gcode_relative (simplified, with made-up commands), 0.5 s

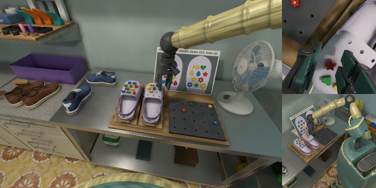R 678 129 185, 1 0 -100, -56 83 0, 35. Base. Camera 128 31 613, 68 29 -67, 39 -92 0

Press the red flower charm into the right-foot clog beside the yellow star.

G91 G1 X13.9 Y-108.7 Z-58.3 A0.0 B0.1 C4.4 S35.0
M100 (base) -0.1 0.0 0.0
